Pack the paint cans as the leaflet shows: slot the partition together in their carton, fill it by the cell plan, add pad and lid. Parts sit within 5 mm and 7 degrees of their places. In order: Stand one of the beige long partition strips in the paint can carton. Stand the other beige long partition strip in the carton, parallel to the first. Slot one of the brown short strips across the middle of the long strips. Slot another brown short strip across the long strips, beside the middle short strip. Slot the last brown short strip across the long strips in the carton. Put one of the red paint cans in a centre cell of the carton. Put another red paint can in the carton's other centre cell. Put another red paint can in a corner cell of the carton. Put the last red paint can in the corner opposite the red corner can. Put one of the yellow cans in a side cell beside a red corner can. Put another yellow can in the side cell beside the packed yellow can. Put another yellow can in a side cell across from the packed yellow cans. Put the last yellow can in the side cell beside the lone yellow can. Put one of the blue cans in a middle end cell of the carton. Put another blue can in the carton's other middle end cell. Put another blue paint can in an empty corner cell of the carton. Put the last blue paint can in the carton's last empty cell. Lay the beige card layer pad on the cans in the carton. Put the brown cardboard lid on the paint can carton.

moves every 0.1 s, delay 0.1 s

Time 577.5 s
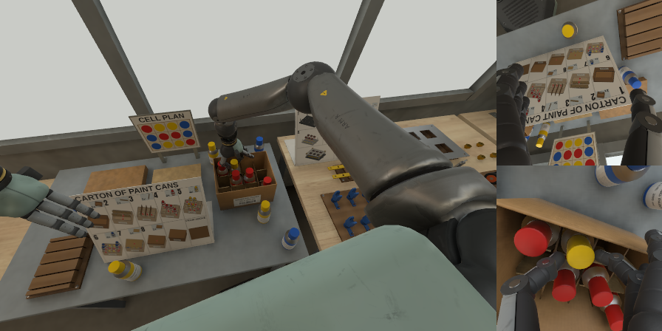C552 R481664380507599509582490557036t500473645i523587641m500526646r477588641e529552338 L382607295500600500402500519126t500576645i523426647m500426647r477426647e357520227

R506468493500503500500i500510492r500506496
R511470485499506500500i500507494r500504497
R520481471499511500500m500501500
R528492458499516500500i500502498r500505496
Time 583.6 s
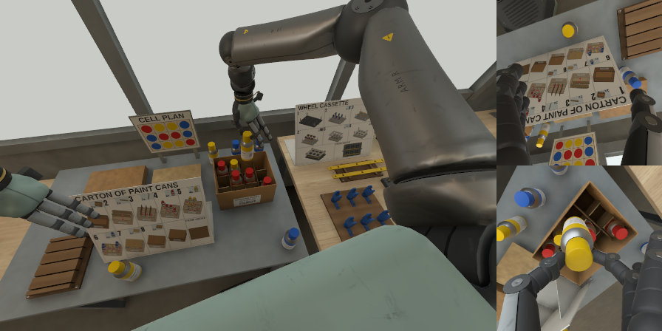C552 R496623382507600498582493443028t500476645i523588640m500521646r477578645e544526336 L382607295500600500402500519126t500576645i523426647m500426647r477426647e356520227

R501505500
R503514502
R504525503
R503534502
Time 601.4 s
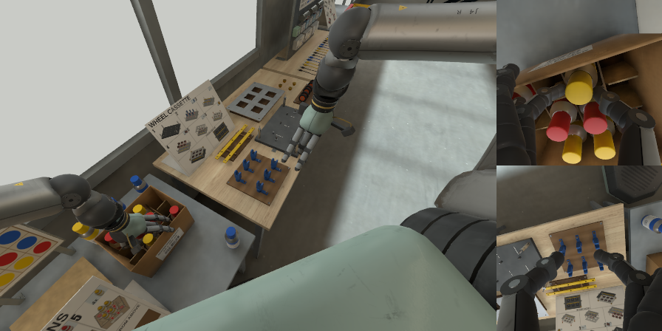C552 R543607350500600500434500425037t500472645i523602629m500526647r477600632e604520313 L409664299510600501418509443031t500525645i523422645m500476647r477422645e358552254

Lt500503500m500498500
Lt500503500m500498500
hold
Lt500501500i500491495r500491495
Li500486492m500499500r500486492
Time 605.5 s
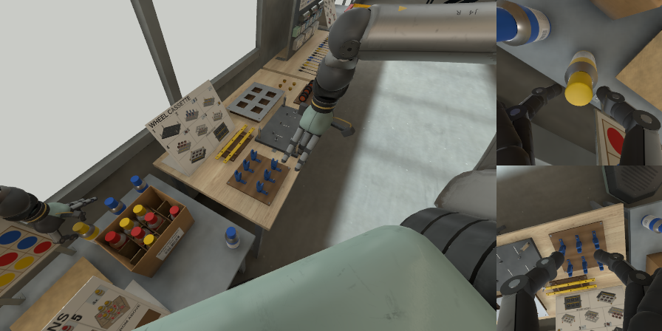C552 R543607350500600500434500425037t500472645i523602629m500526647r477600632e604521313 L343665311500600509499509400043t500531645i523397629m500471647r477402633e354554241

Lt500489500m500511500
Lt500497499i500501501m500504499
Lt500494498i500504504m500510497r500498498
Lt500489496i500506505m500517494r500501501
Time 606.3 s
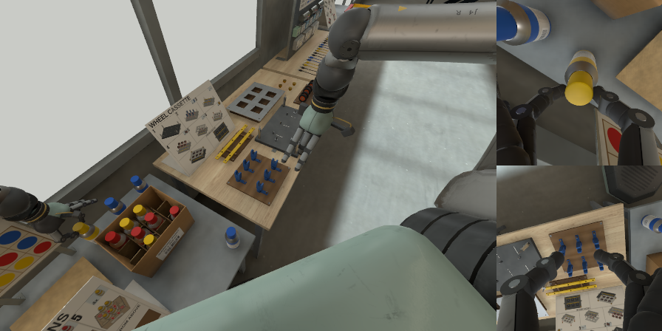C552 R543607350500600500434500425037t500472645i523602629m500526647r477600632e604521313 L343665311500600509499509400027t500524645i523403634m500478646r477406636e354554241

Lr500504503
hold
L501496499i500505503r500503502
L501484499500502500500i500506503r500501500
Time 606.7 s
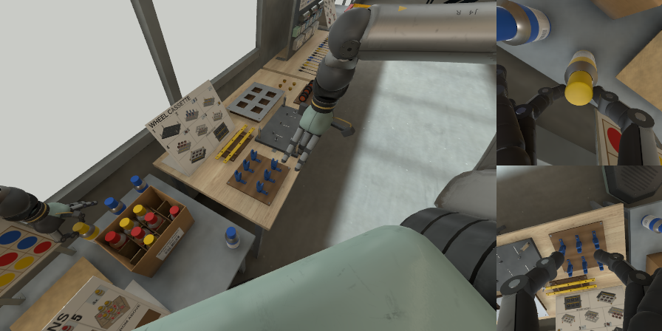C552 R543607350500600500434500425037t500472645i523602629m500526647r477600632e604521313 L343665311500600509499509400027t500523645i523410639m500478646r477410640e354554241

L501468500500505500500e498483497
L504451500500511500500i500505502r500501500
L509441500500517499500i500505502r500504502
L516438499500521499500i500505502r500506503
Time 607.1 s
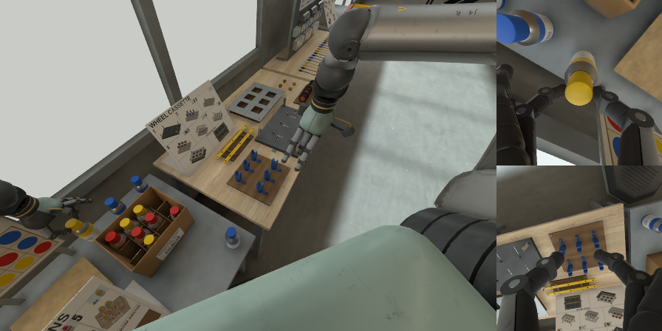C552 R543608350500600500434500425037t500472645i523602629m500526647r477600632e605521312 L343653311501600509490509401027t500523645i523417643m500478646r477412640e353548238

L523439500500524499500
L534445501500526499500i500503501r500505502e503476498
L543452502500527499500r500505502e504478502
L552463502500528499500e505482508
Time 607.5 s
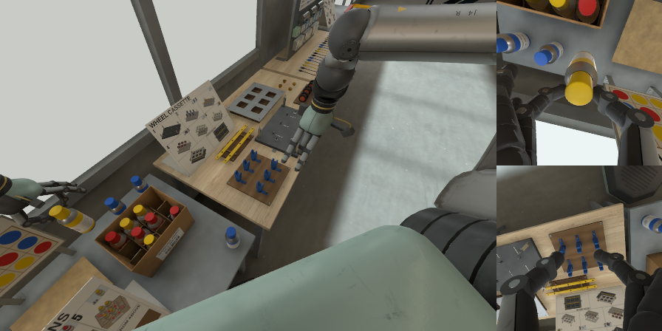C552 R543607350500600500434500425037t500472645i523602629m500526647r477600632e604521313 L353628311505599509458510410027t500523645i523421644m500478646r477418643e353538233

L559475502500529499500e506485514
L562486502500529499500e507488519
L564493502499528499500e509490525
L564497502499526499500e511491529
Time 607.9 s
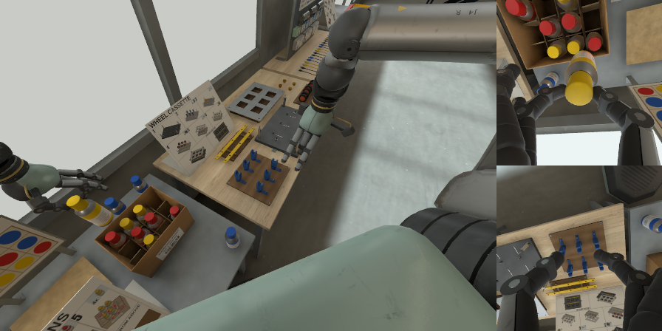C552 R543607350500600500434500425037t500472645i523602629m500526647r477600632e604521313 L377617312508599506424510436027t500523645i523423645m500478646r477422645e355532237

L564498502500525499500e513492531
L562500502500523498500e514493532
L557504501500520498500e516496534
L541512500500514499500e513501528
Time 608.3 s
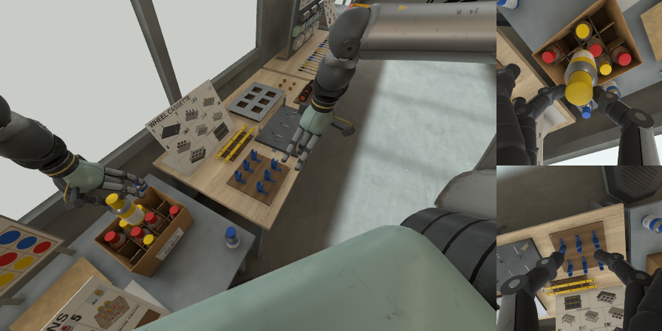C552 R543607350500600500434500425037t500472645i523602629m500526647r477600632e604520312 L404616312510599502406510468027t500523645i523423645m500478646r477422645e360528249

L522517499500509499500
L508512499
L501503499
hold
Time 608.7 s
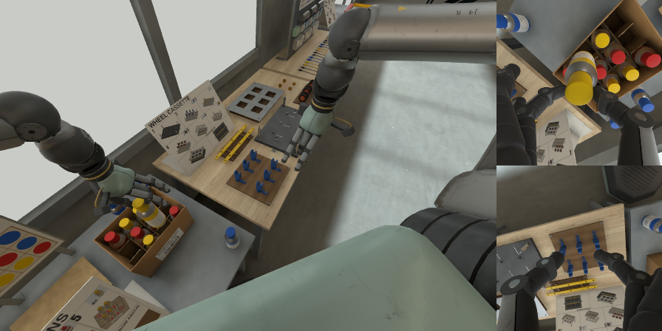C552 R542607350500600500434500425037t500472645i523602629m500526647r477600632e604521312 L416623312511599499402511483027t500523645i523423645m500478646r477422645e363529257

hold
L500509498
L500521499
L500532499
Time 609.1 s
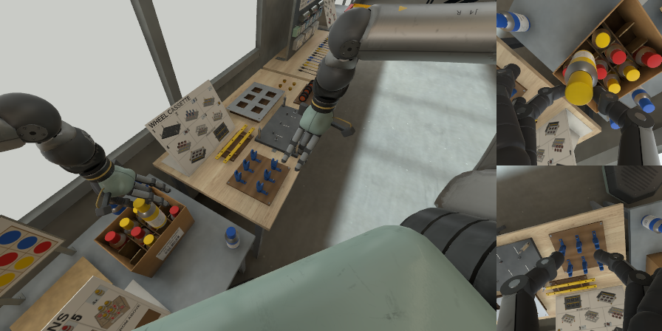C552 R543607350500600500434500425037t500472645i523602629m500526647r477600632e604521313 L416624313512599500402512483027t500523645i523423645m500478646r477422645e363530258

L499537499
L500540498e503520511
L501539498e504519511
L502540498500500501500e507522514
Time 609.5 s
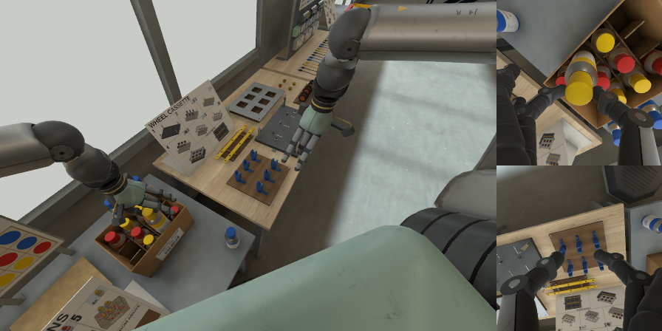C552 R543607350500600500434500425037t500472645i523602629m500526647r477600632e604521312 L416640313512599499402511483027t500523645i523423645m500478646r477422645e364538261

L502539499e508522514
L502535499500500501500
L500528499
L500520498
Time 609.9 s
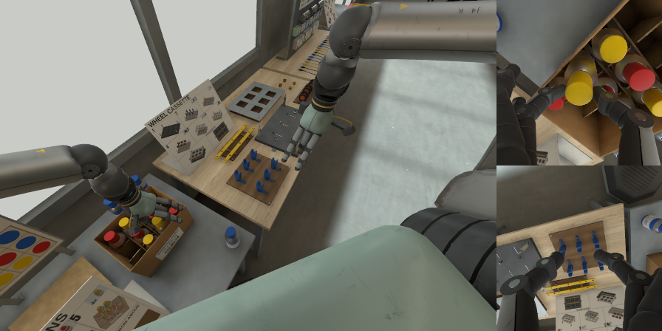C552 R543607350500600500434500425037t500472645i523602629m500526647r477600632e604520312 L417656313510599499402510483027t500523645i523423645m500478646r477422645e366546266

L500512498
L500505499
hold
hold
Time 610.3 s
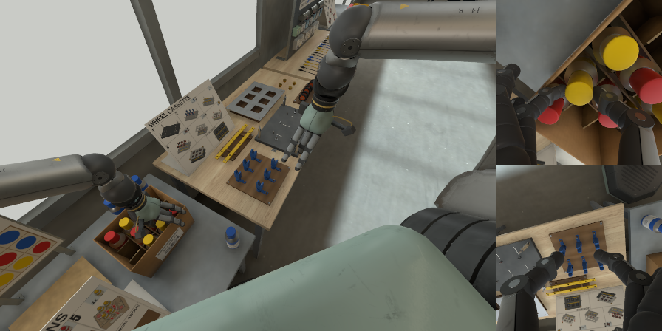C552 R543606350500600500434500425037t500472645i523602629m500526647r477600632e604520312 L417663313511599499402510483027t500523645i523423645m500478646r477420644e367550267

hold
Lt500493498m500510497r500501501
Lt500499500m500501500r500501500
Lt500501500m500499500r500501500
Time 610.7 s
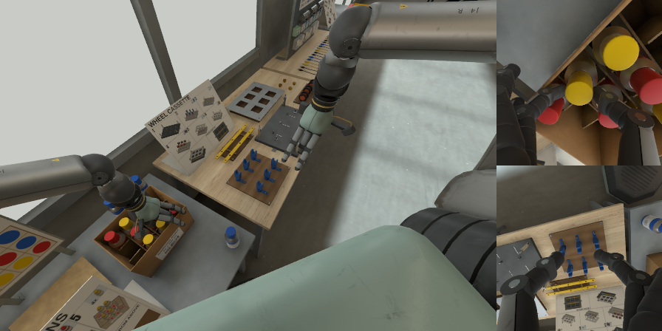C552 R543607350500600500434500425037t500472645i523602629m500526647r477600632e604520312 L417663313511599499402511483027t500523645i523423645m500478646r477420644e367550267

Lr500501500
Lt500501500m500499500
Li500498499m500498500r500499500
Lt500503499i500497499m500496500
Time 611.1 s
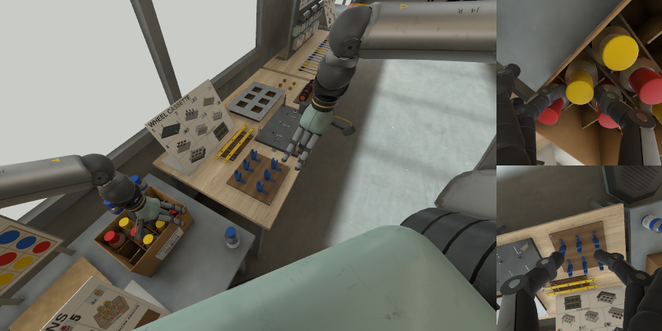C552 R543607350500600500434500425037t500472645i523602629m500526647r477600632e604520312 L417663313511599499402510483031t500526645i523422644m500477646r477418643e367550267

Lm500495500r500498499
Li500498499m500495500
Lt500501500m500494500
hold
Lm500494500
Lm500493501
Lr500500501
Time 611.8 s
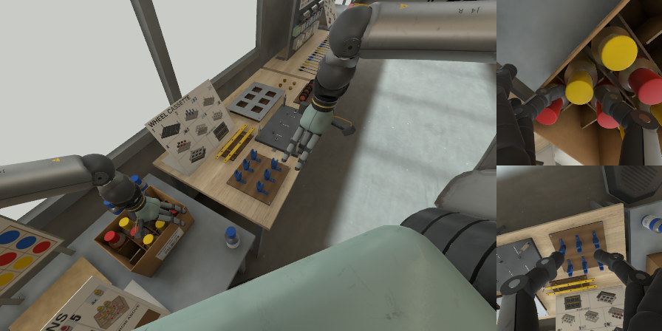C552 R543607350500600500434500425037t500472645i523602629m500526647r477600632e604520312 L417663313510599499402510483035t500529645i523420643m500476645r477417642e367550267

hold
Lm500493501r500501501
L502498499t500502500i500497499m500490501r500499499
L501487499t500504500i500490495m500487501r500495497
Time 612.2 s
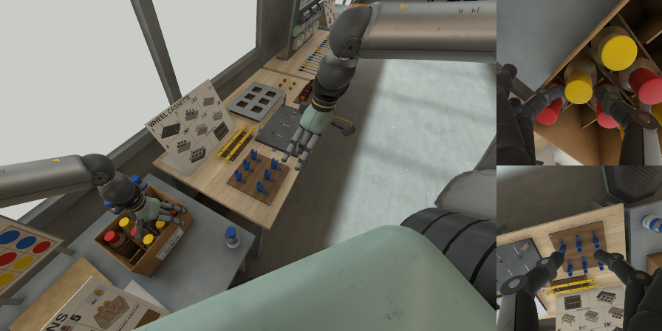C552 R543607350500600500434500425037t500472645i523602629m500526647r477600632e604520312 L417663313510599499402510483036t500529645i523420643m500475646r477416642e367550267

L502474498500502500500i500487493m500487501r500485490
L508468498500511500500i500487491m500494501r500485490
L516471497500522500500i500488491m500503500r500488491e510478511
L527481497500532500500i500490493m500506500r500493494
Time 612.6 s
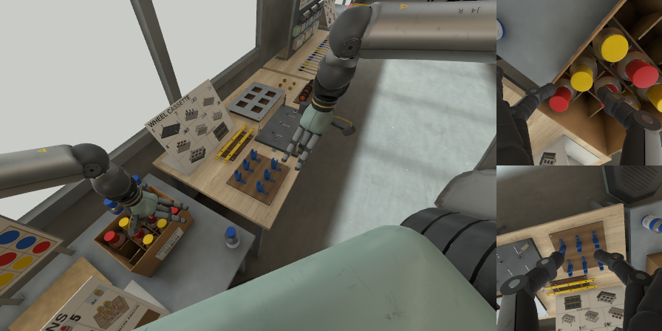C552 R543607350500600500434500425037t500472645i523602629m500526647r477600632e604520312 L419653312511599498401510494051t500532645i523407636m500463647r477403634e366546266

L534492497501538500500i500494496
L536498496501541500500i500496497
L536499495501542500500
L533500495501541500500e531492527
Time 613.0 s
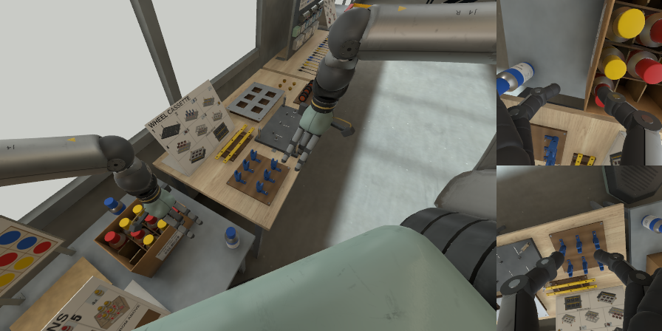C552 R543607350500600500434500425037t500472645i523602629m500526647r477600632e604521312 L433650311507600493413510549046t500532645i523398630m500468647r477398630e375541276

L532500495501541499500
L531499495500541499500i500498498
L531499495500541499500
L531500496501541499500e534493520
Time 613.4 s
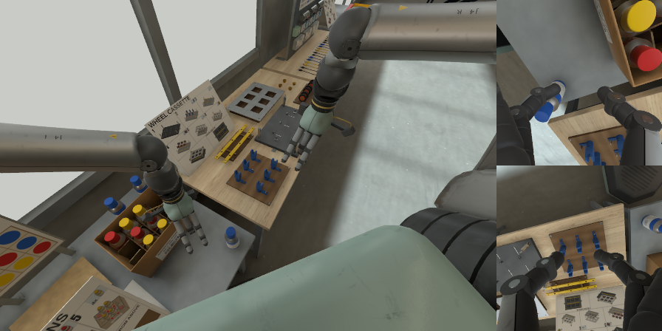C552 R543607350500600500434500425037t500472645i523602629m500526647r477600632e604520312 L447650309503600491458510590046t500532645i523399631m500468647r477398629e388537286

L531500496501541499500e538493519
L532500495501541499500e538493517
L534501494500541499500e540495516
L535500494500541499500e543496514
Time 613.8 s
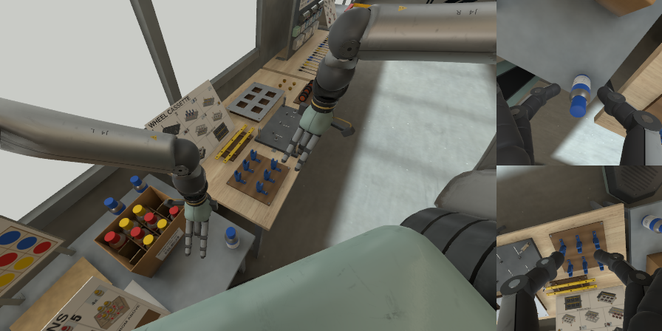C552 R542607350500600500434500425037t500472645i523602629m500526647r477600632e604521312 L461651307498600491518509598046t500532645i523399631m500468647r477398629e404535294

L537500495500540499500e544495512
L534500495500532499500
L528500495500524499500
L515500496500513499500
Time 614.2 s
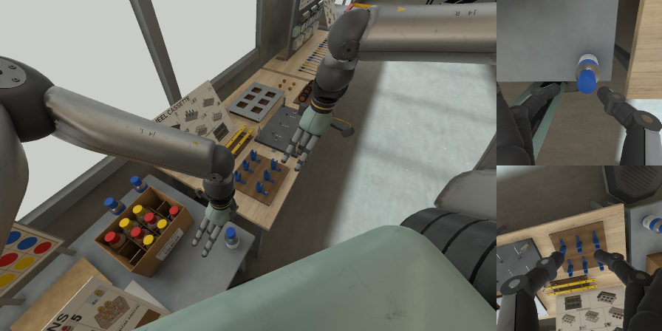C552 R542608350500600500434500425037t500472645i523602629m500526647r477600632e603521312 L476651305494600493566509575046t500532645i523399631m500469647r477398629e422533299

L504499498
L499499499
hold
hold
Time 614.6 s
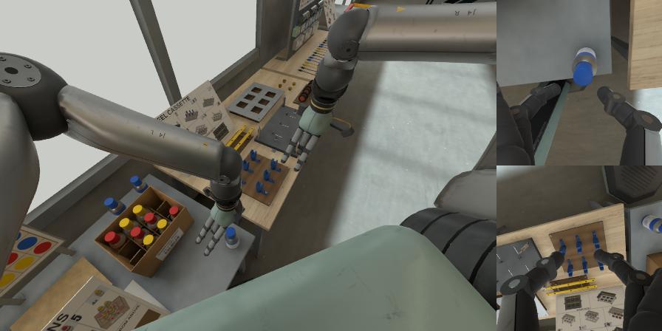C552 R542608350500600500434500425037t500472645i523602629m500526647r477600632e603520313 L479651305494600493571509570046t500532645i523399631m500469647r477398629e426533299

hold
L501509499t500498500i500498498m500503499
L502519499t500495499i500500499m500509498r500502502
L501523498t500499500i500498498m500503500r500499500
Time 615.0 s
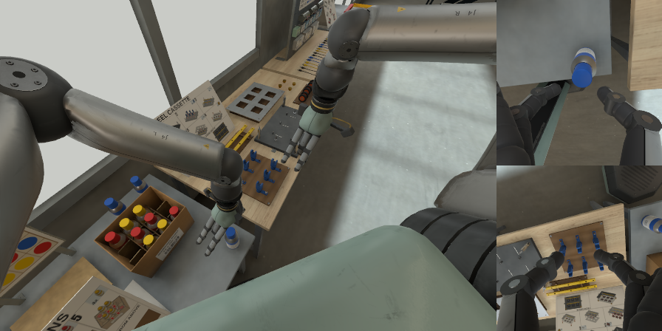C552 R542608350500600500434500425037t500472645i523602629m500526647r477600632e603521313 L479654305494600493571509570044t500532645i523399631m500470647r477398629e426534300

L501522499501500500500i500496497m500499500
L501520498i500497498e502522503
L500516498i500497497e497523502
L499509498e496514501
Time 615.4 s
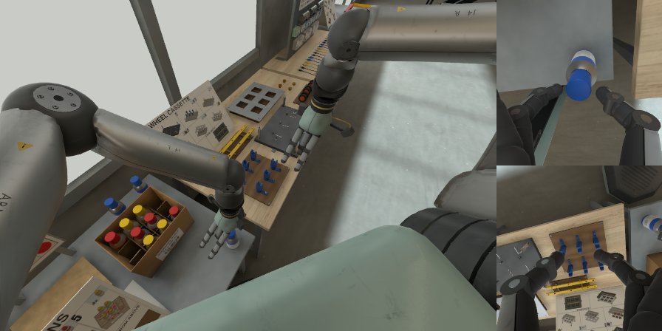C552 R542608350500600500434500425037t500472645i523602629m500526647r477600632e603521312 L480664304494600494571509570042t500531645i523398630m500471646r477399630e428542301

Li500498498r500498498e499505500
L500499499
Lt500499500i500497497m500501500r500498498
L500499499t500495500i500498498m500505500
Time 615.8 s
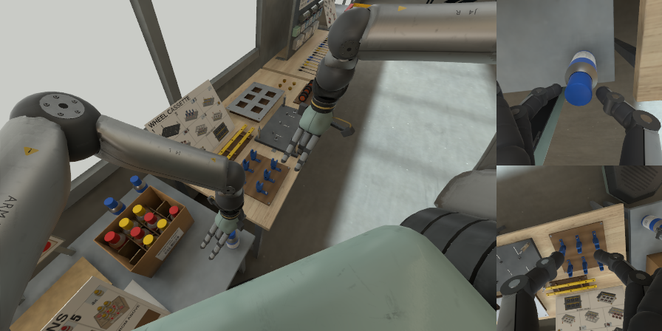C552 R542607349500600500434500425037t500472645i523602629m500526647r477600632e603520312 L480665305494600494571509570043t500531645i523399631m500470646r477399631e427546301

Lt500492500m500508500
Lt500489500m500511500r500498498
Lt500498500m500502500
Lt500496499i500499499m500507498r500500499
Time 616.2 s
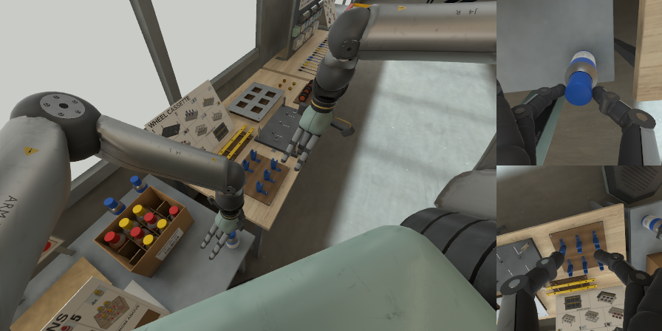C552 R542607350500600500434500425037t500472645i523602629m500526647r477600632e603520312 L480665305494600494571509570030t500524645i523400632m500476647r477399631e427546301

Lt500493497i500502502m500515494r500503502
Lt500490496i500505504m500518493r500506505
Lt500490496i500507505r500506504
Lt500487496i500507505m500518494r500504503
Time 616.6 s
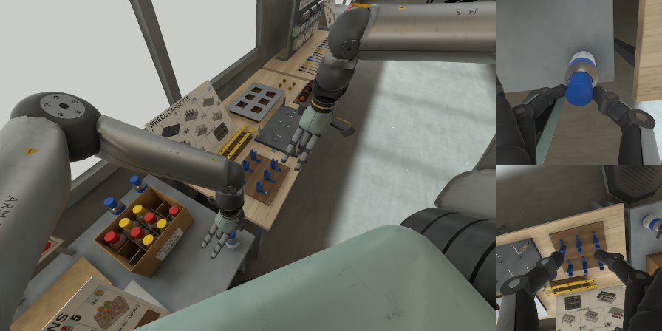C552 R542607350500600500434500425037t500472645i523602629m500526647r477600632e603520312 L480665305494600494571509570028t500524644i523404635m500478645r477406636e427546301

Li500507505r500504502
Li500507504r500506504
hold
L499497499i500504502r500506504
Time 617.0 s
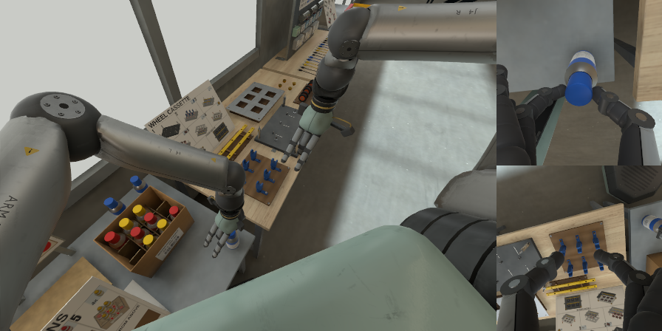C552 R542607350500600500434500425037t500472645i523602629m500526647r477600632e603520312 L480665305494600494571509570028t500523644i523413641m500478646r477411640e428546301

L499485499i500505503r500504502
L498470499500501500500i500506503r500502501
L493454498500503500500
L485444497499505500500i500503501r500502501
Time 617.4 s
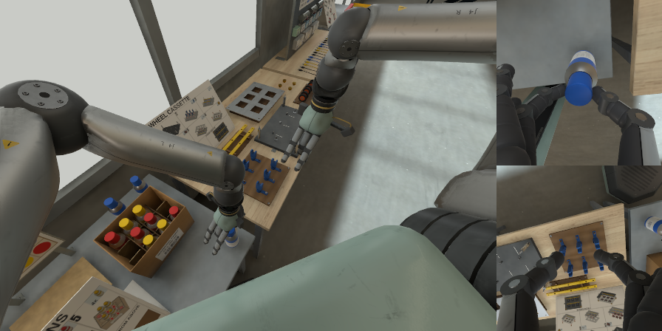C552 R542607349500600500434500425037t500472645i523602629m500526647r477600632e603520312 L479657304494600494572509569028t500523644i523418644m500478646r477416643e426541301

L475444495499506500500i500503501
L465450494499506500500
L456456493499507500500e462464475
L450465492499508500500e459469471
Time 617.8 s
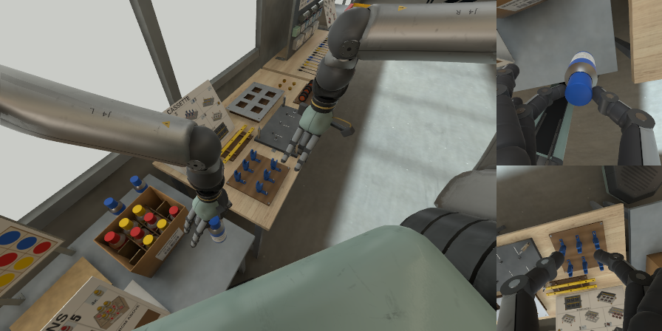C552 R542607349500600500434500425037t500472645i523602629m500526647r477600632e603520312 L467634303493600494578509562028t500523644i523422645m500478646r477418644e413524294

L445473491499508500500e456477468
L442479491499508500500e455483465
L440485491499508501500e457488463
L440489490499507501500e460492462
